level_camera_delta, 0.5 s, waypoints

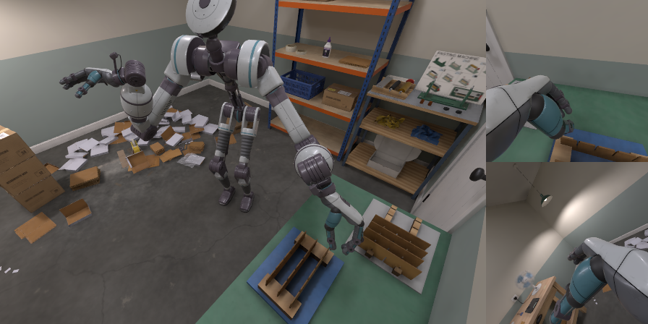R -702 351 853, -65 22 -73, -76 -7 65, 119, tips 21 -14 152, 30 130 154, 6 130 155. L 285 657 328, -14 85 -51, -96 1 28, 16, tips 22 -40 153, 30 -76 155, 6 -76 154. Base. Camera 793, -2 67 74, 100 3 0

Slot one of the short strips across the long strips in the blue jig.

R500500500500500500500 L607503569502432500501m500500500 B500500500
